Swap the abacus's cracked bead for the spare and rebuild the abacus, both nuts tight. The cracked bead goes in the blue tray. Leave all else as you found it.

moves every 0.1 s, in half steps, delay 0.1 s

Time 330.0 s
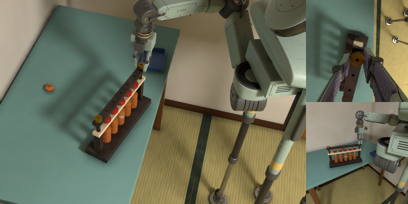C549 R510832588499600500596501471026e592784624

hold
hold
hold
R502500500500492498500
R502500500500458498500
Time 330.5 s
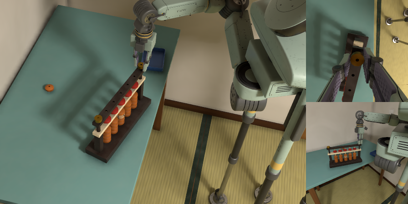C549 R510832588499600500596501473025e592784624

R502500500500420500500
R502498500500402500500
R502498500500398500500
R502498500500398500500e495512503
R502498500502396500500
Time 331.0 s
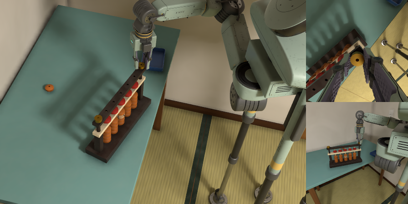C549 R510832588499600500584501554025e590791626

R502498502502398500500e500500500
R502498502500400500500e504496499
R502496502500400500500e498502500
R502496502502398498500e500498500
R502496502502398500500
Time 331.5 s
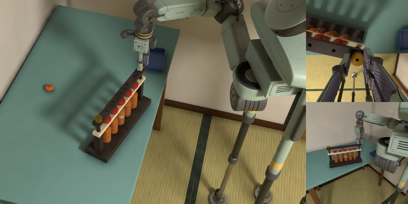C549 R510832588500600500505500600025e589791626

R502496502500400500500e502494498
R500496502500398500500e502494498
R500494502502398500500e504488497
R500496502502398500500e498500500
R500498502500400500500e500498500
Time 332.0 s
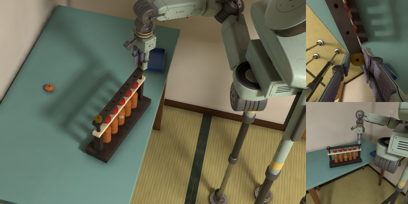C549 R510831588500600500422500563025e589791626

R500500502500400500500e500500500
R500500500500398500500e498504500
R500500500500400500500e500498498
R500498500500406500500
R500498500500442500500
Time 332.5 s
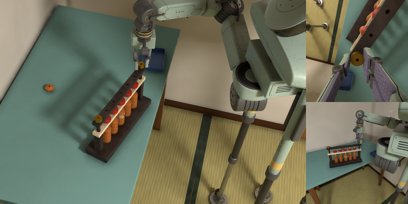C549 R510831588500600500403500476025e589792626

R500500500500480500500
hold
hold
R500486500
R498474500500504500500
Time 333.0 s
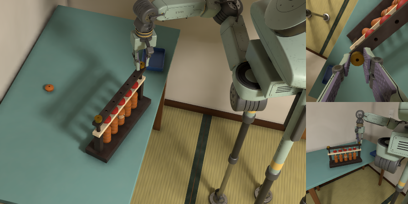C549 R510830588500600500406500467025e589793626

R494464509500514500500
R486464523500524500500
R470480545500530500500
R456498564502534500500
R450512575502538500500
